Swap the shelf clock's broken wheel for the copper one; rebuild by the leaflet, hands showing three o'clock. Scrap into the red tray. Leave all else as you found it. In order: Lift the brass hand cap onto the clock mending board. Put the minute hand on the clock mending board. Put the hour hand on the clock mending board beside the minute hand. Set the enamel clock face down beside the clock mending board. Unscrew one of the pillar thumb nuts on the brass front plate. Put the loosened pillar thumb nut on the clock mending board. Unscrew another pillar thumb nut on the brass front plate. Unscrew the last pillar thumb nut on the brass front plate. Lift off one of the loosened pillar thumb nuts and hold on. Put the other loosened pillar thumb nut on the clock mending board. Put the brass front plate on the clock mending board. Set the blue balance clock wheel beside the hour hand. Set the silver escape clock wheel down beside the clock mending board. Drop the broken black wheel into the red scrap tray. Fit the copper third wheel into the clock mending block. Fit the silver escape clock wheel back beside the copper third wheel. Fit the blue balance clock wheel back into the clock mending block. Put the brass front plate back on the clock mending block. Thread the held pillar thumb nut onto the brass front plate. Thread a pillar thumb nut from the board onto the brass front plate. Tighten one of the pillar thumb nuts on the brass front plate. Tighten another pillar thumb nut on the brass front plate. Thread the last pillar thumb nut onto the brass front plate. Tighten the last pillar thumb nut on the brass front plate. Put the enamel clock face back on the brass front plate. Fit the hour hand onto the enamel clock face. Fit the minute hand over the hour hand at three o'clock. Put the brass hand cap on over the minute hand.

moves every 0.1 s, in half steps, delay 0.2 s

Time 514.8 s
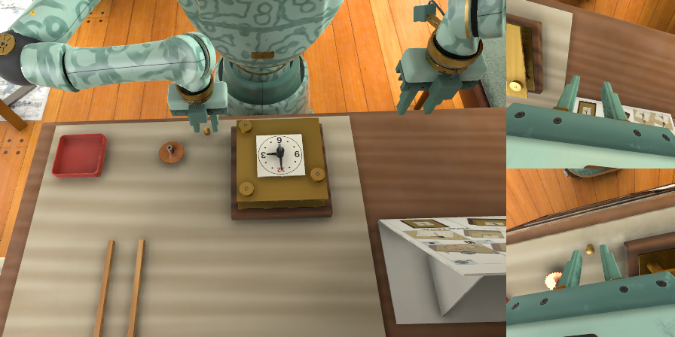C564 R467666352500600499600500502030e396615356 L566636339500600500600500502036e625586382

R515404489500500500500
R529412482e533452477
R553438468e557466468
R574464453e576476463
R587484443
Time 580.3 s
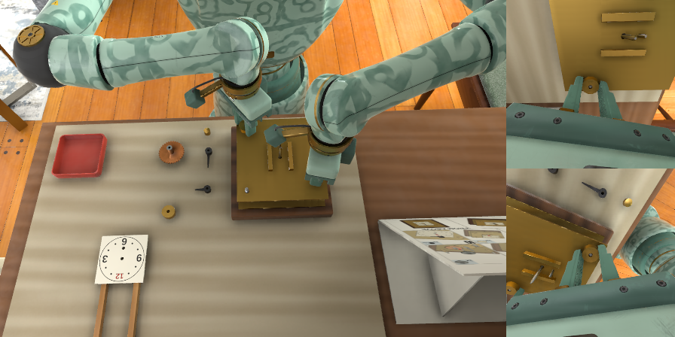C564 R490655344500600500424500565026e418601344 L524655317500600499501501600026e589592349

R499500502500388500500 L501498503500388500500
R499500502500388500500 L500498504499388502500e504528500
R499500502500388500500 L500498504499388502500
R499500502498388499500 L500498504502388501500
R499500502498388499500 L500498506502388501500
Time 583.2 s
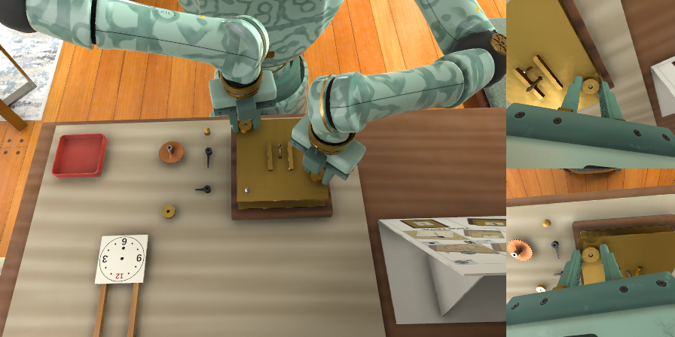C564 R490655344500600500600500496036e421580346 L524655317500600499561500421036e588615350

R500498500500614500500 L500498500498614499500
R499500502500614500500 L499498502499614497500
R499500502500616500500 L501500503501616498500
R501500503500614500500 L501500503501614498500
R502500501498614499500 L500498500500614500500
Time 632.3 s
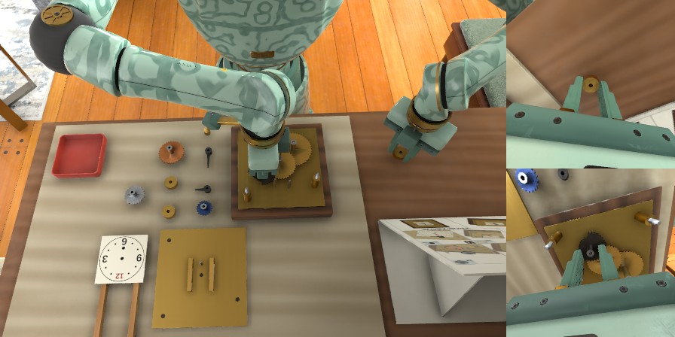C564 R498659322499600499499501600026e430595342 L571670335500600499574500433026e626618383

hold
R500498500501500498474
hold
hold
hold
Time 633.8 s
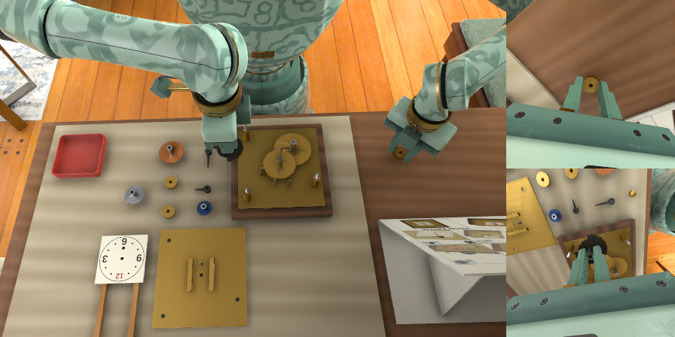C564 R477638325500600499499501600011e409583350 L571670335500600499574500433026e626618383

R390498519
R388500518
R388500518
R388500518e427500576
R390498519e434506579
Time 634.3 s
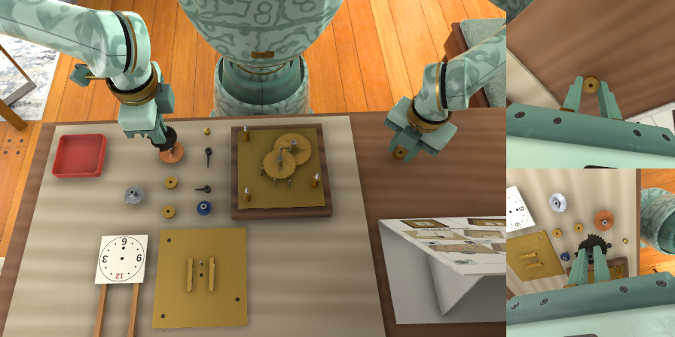C564 R450638330501600499499501600011e388583362 L571670335500600499574500433026e626618383

R390500519e442516575
R390504519
R390510519
R395520517
R404534516
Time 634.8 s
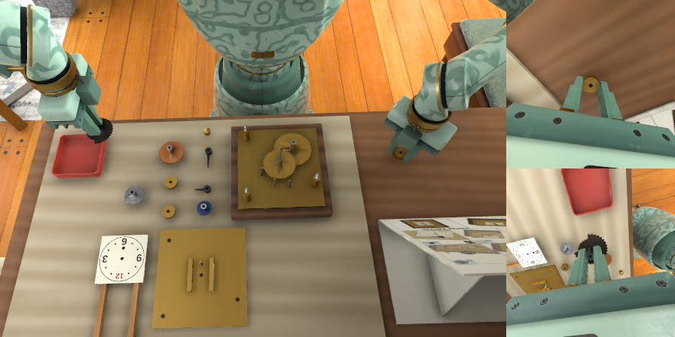C564 R417639335501600499498501600011e368589389 L571670335500600499574500433026e626618383

R423552513
R449570509
R472576505
R488572503
R497550503499500502500
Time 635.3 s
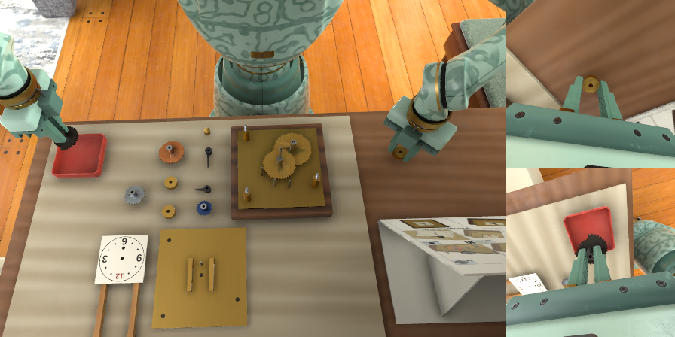C564 R399655337501600500498500600011e363597400 L571670335500600499574500433026e626618383

R499522502
hold
hold
hold
R502504501
R502508501
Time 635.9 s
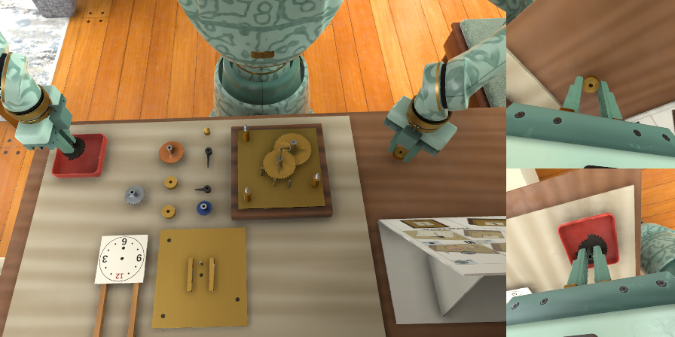C564 R399662338500600499499501600011e363599400 L571670335500600499574500433026e626618383

R499510502
R499510502
R500510500
R500508500
R499508502
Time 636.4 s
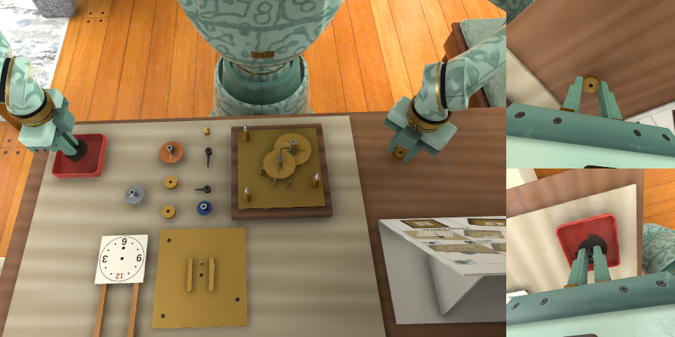C564 R399665338500600499499501600011e363599400 L571670335500600499574500433026e626618383

R499510502
R502510501
R502510501
R500510500
R499508502
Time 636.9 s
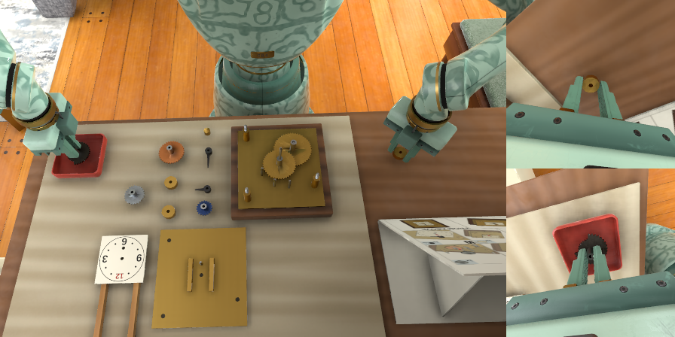C564 R399668338500600500499500600011e363600399 L571670335500600499574500433026e626618383

R499498502
hold
hold
hold
hold
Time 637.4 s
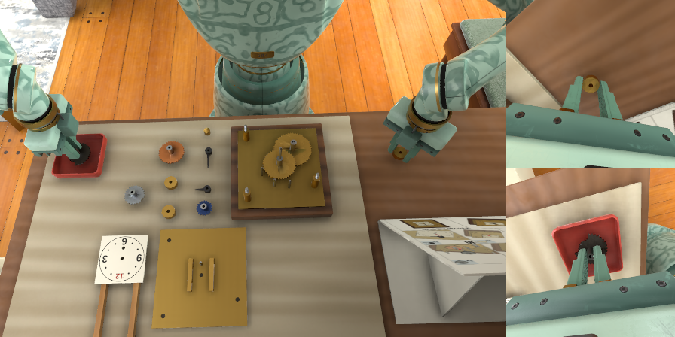C564 R399668338500600499499501600011e363600399 L571670335500600499574500433026e626618383

hold
R500500500500500500515
hold
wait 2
R500494500
R500474500
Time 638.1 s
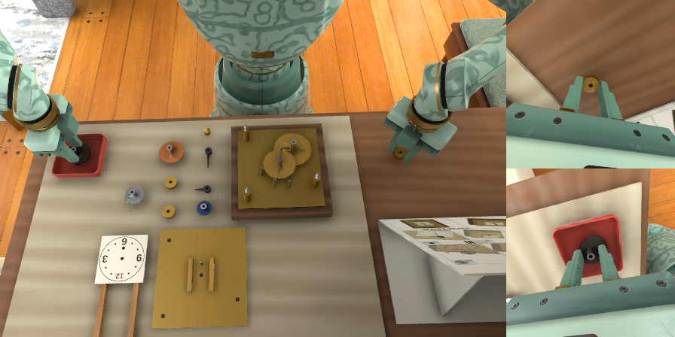C564 R399668337500600499499501600026e363600399 L571670335500600499574500433026e626618383

R506454500
R540456502
R575472501
R591488501
R597496502
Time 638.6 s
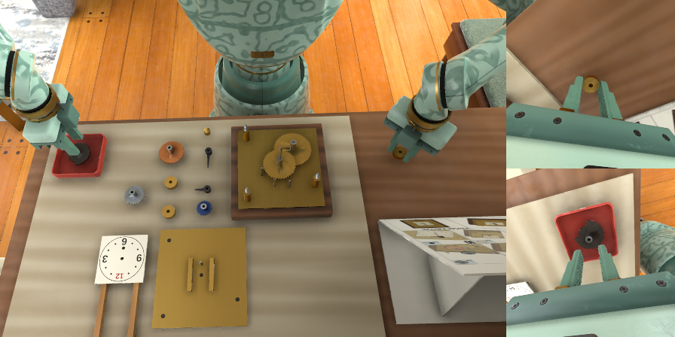C564 R405660338500600499499501600026e364598398 L571670335500600499574500433026e626618383

R599500503e531482433
R601502503499500497500
R601500503
R597500502
R587500500
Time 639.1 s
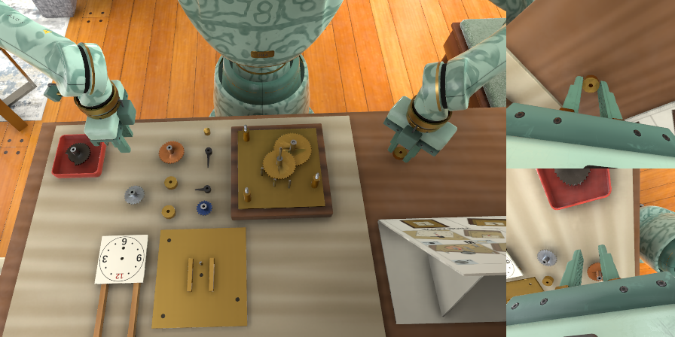C564 R432659338499600499499501600026e372594380 L571670335500600499574500433026e626618383

R569500501
R540500502
hold
hold
hold
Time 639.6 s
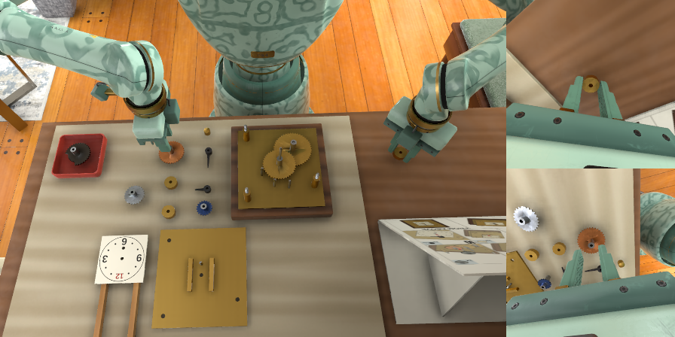C564 R449659338499600500499500600026e383594365 L571670335500600499574500433026e626618383

R501514503
R500528504
R498532504
R499528502
R499526502e501506498
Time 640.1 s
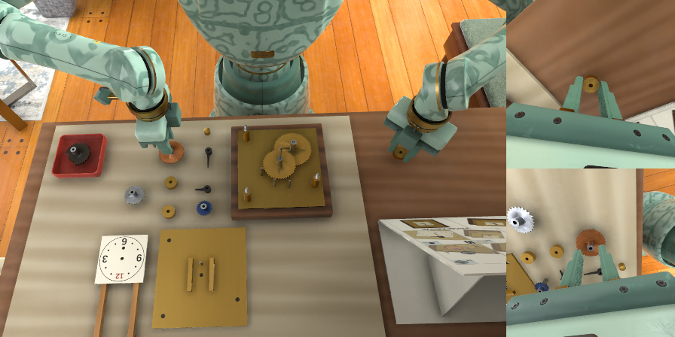C564 R449663339500600500499500600026e383596365 L571670335500600499574500433026e626618383

R499522502
R500512500
hold
hold
R501498503500498500474
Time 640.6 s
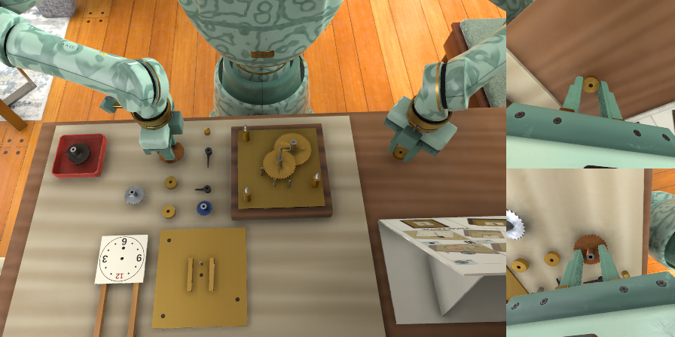C564 R449669338500600499499501600026e384599364 L571670335500600499574500433026e626618383

hold
hold
hold
R500494500
R500468500
R500438500
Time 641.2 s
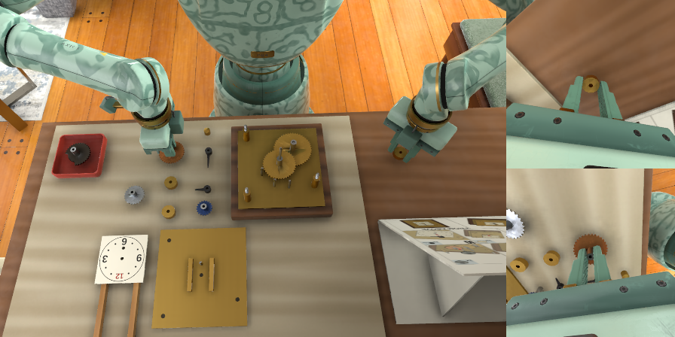C564 R449669339500600500498500600011e384599364 L571670335500600499574500433026e626618383

R503416499
R508404497500502500500
R522404494
R540412488
R570442478
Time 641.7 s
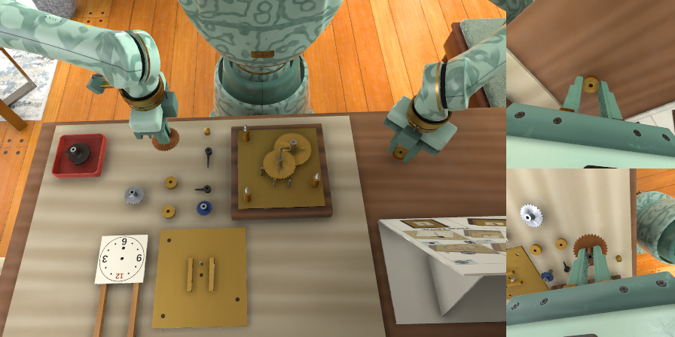C564 R450652338500600499498501600011e383591365 L571670335500600499574500433026e626618383

R593474470e583476442
R603492467e594484442
R604498465
R604500465
R603506467
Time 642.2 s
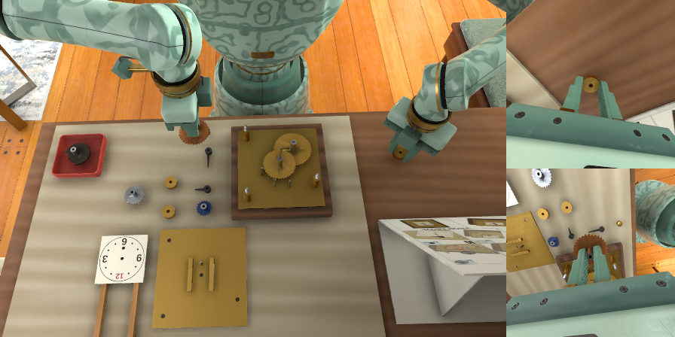C564 R473638331499600500499500600011e407582351 L571670335500600499574500433026e626618383

R592524472
R575544475
R546558484
R518560494
R503538499
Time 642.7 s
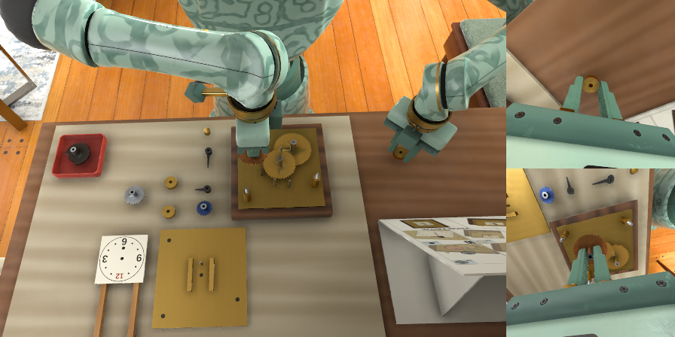C564 R496643323499600500499500600011e427585344 L571670335500600499574500433026e626618383

hold
hold
hold
R499502502
R499504502
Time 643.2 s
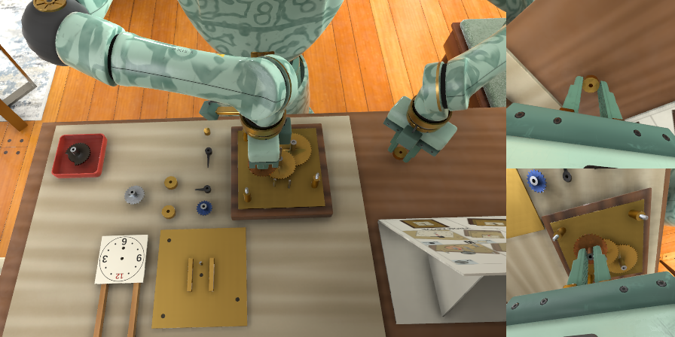C564 R498651322500600499499501600011e429590343 L571670335500600499574500433026e626618383

R500506500
R500508500
R499508502
R499508502
R499512502
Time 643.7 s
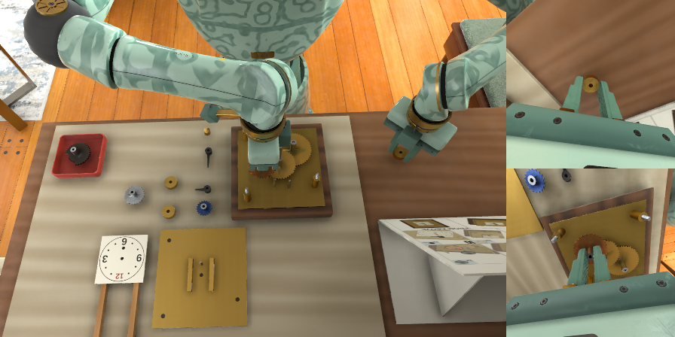C564 R498653322499600499499501600011e430591342 L571670335500600499574500433026e626618383

R499512502
R499510502
R500508500
R502508501
R501510503
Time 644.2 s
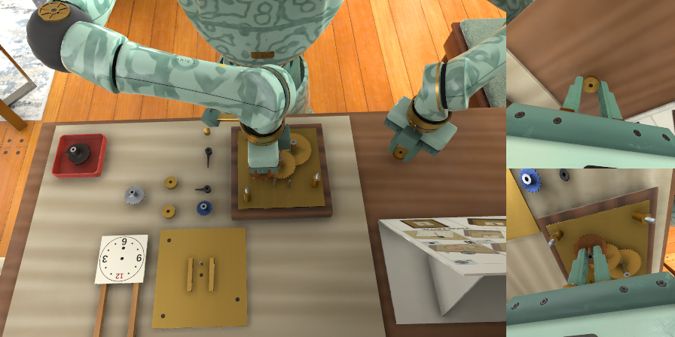C564 R498657322499600499499501600011e429593342 L571670335500600499574500433026e626618383

R499510502
R500510500
R500510500
R501510503
R501508503
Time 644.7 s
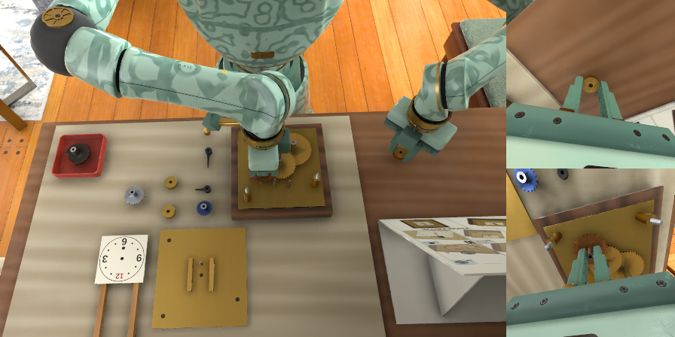C564 R498660322499600499499501600011e430595342 L571670335500600499574500433026e626618383

R499506502
hold
hold
R500498500
hold
hold
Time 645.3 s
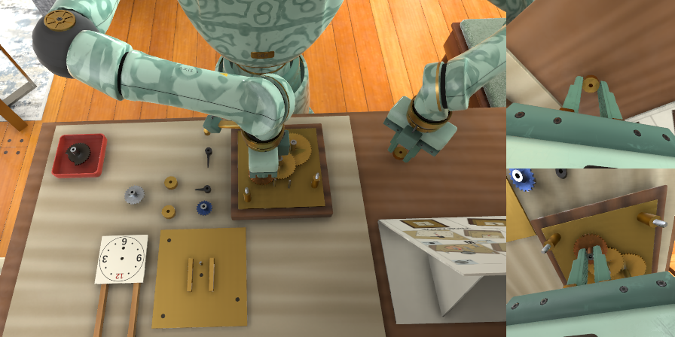C564 R498661322499600499499501600011e430596342 L571670335500600499574500433026e626618383

hold
R499498502500500500515
hold
hold
hold
R500490500
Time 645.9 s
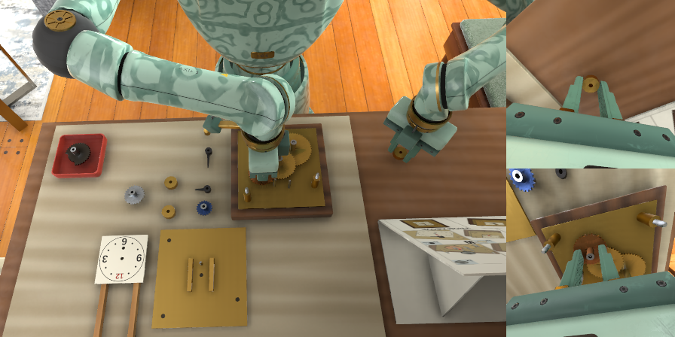C564 R498661322499600499499501600026e430596342 L571670335500600499574500433026e626618383

R500468500
R494446500
R479432498
R457432495
R430450492
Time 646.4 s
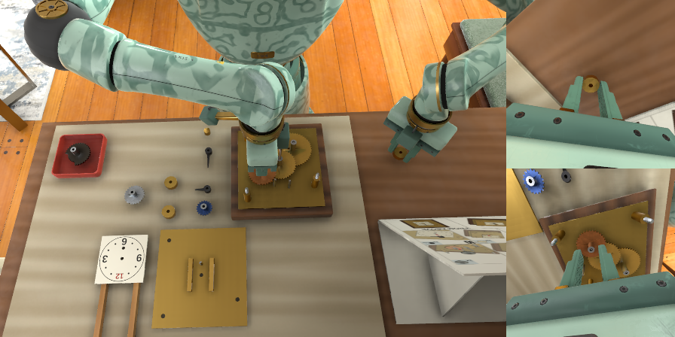C564 R497653322499600499499501600026e429592342 L571670335500600499574500433026e626618383

R411472489
R403488487
R401496487
R401500487
R401500489
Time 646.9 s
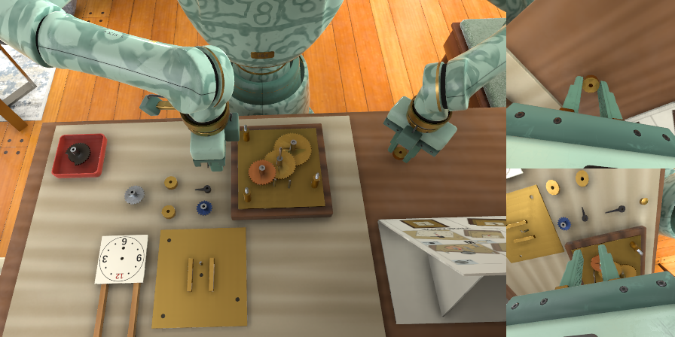C564 R473643319500600499499501600026e407585350 L571670335500600499574500433026e626618383

R401500487
R401502487
R403508487
R409522490
R427542493
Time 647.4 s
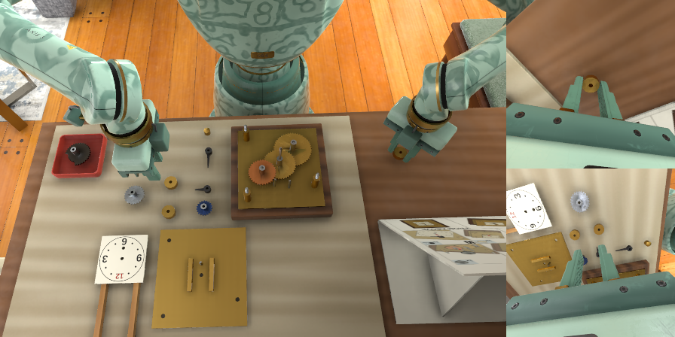C564 R448644315500600499498501600026e392586358 L571670335500600499574500433026e626618383

R450556494
R473560497
R489548500
R496524500
hold
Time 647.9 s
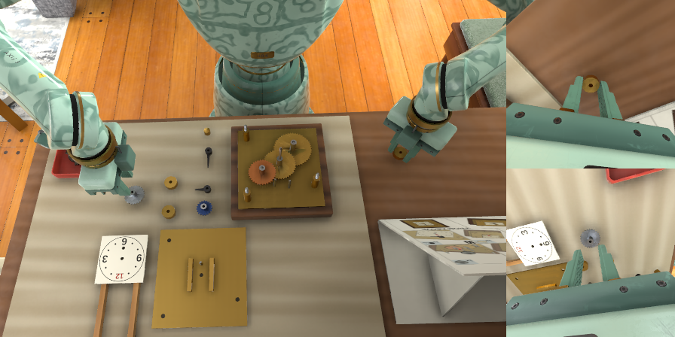C564 R433657313500600500498500600026e384593365 L571670335500600499574500433026e626618383

R499498502500498500500
hold
hold
R502512501
R502526501
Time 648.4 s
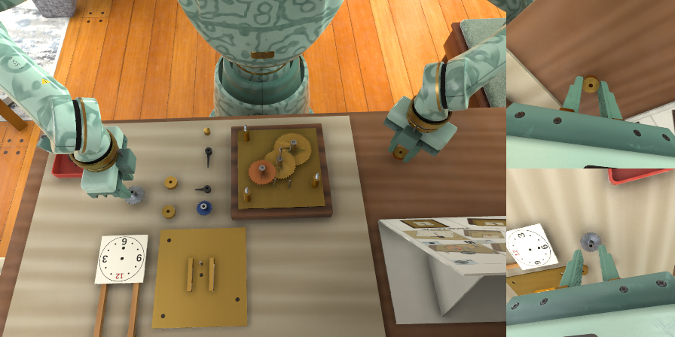C564 R433659313500600500498500600026e383594365 L571670335500600499574500433026e626618383

R501530503e504506495
R499528502e504506495
R501524503
R501522503
R500514500
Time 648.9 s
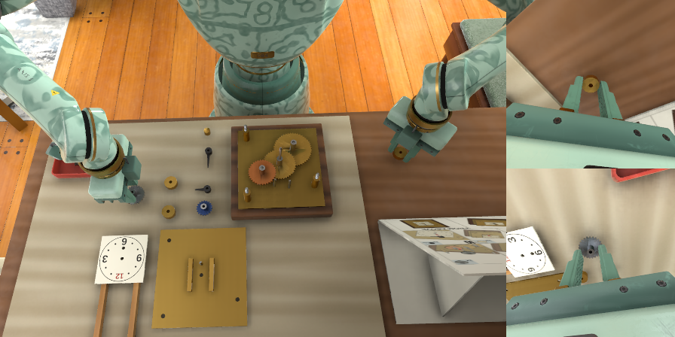C564 R433667313500600500498500600026e384597364 L571670335500600499574500433026e626618383

hold
hold
hold
R499498502500500500474
hold
hold
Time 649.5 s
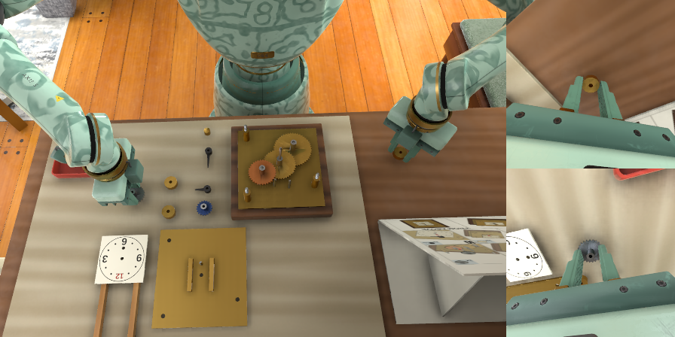C564 R433668313500600500498500600025e384598364 L571670335500600499574500433026e626618383

hold
R502484501
R502456501
R504428500
R513414501
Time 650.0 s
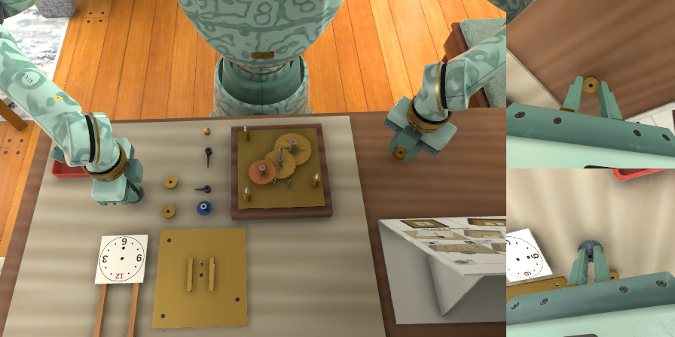C564 R433666313500600500498500600011e384596364 L571670335500600499574500433026e626618383

R532416502
R558428503
R581448504
R596474504
R604490505
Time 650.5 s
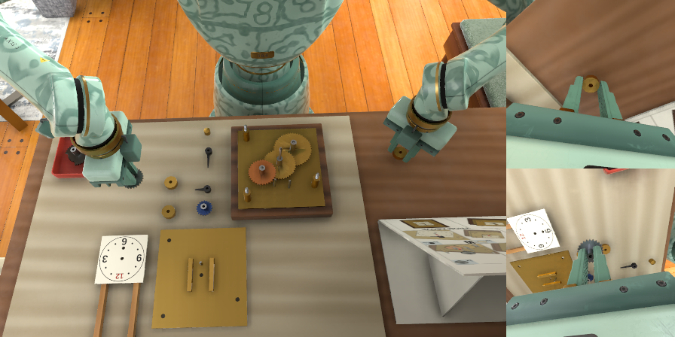C564 R440646314500600499498501600011e387588362 L571670335500600499574500433026e626618383

R604496505
R606498506e575496460
R606500506e580496464
R604500505
R604500505
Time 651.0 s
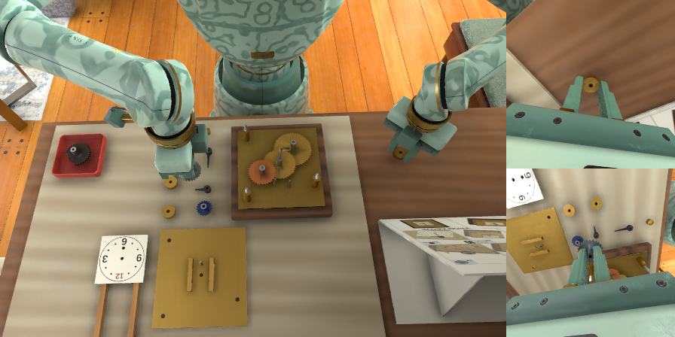C564 R472643315499600500498500600011e411585348 L571670335500600499574500433026e626618383

R604504505
R600512505
R578524505
R546540504
R519538501
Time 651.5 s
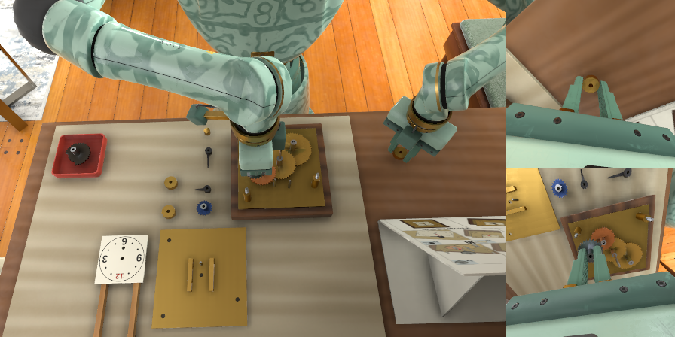C564 R498644316499600500498500600011e432586343 L571670335500600499574500433026e626618383

R504518500
hold
hold
R500500500
R500502500
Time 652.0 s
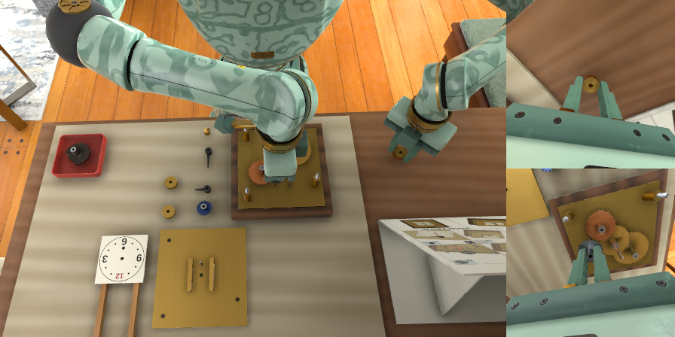C564 R504651316499600500498500600011e437591342 L571670335500600499574500433026e626618383

R499504502
R499508502
R499510502
R500510500
R500510500
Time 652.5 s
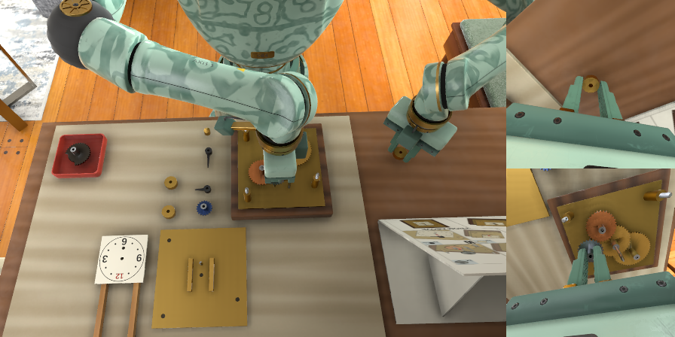C564 R504653316499600500498500600011e437592342 L571670335500600499574500433026e626618383

R500510500
R500510500498502499500
R499510502
R500510500
R500510500
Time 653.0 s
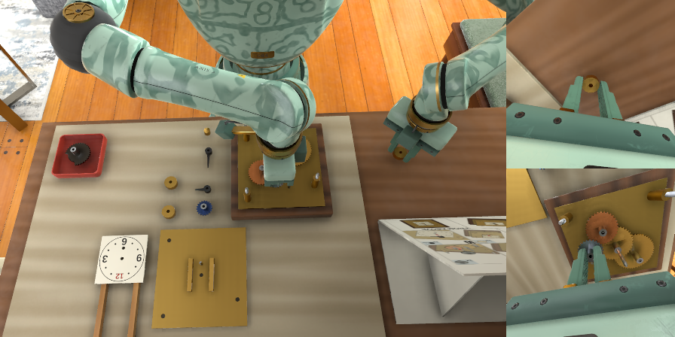C564 R504656316500600499499501600011e437593342 L571670335500600499574500433026e626618383

R502510501
R501510503
R500508500
R500508500
R499510502
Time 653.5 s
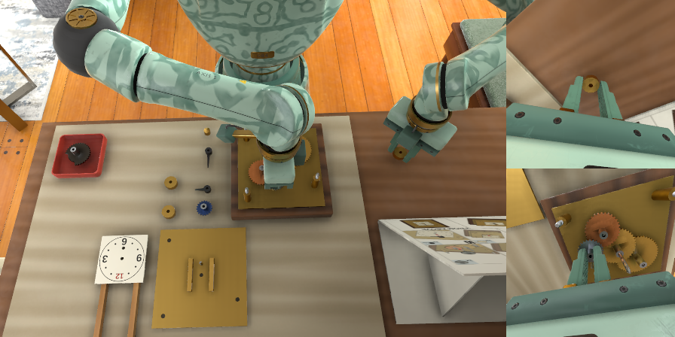C564 R504659316499600499499501600011e437595341 L571670335500600499574500433026e626618383

R499510502
hold
hold
R500502500500498500515
hold
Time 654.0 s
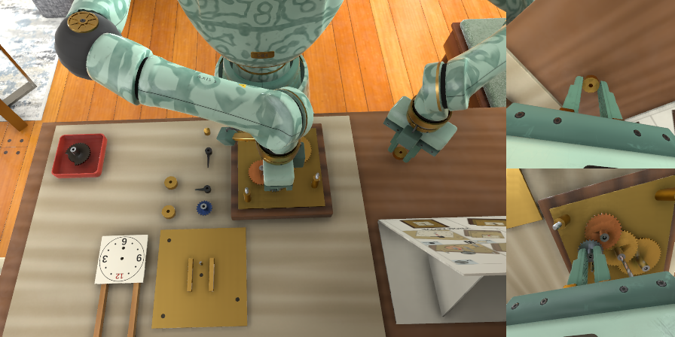C564 R504661316500600499499501600011e437597341 L571670335500600499574500433026e626618383

hold
R501498503
R501486503
R499464502
R486448496
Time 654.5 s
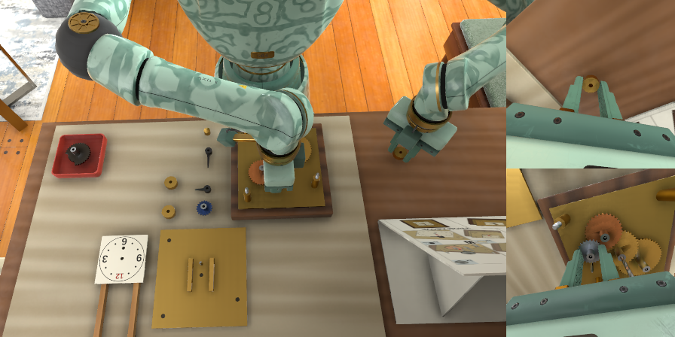C564 R504661316500600499498501600026e437597341 L571670335500600499574500433026e626618383

R465444490
R444456483
R425478477
R413492474
R411498473
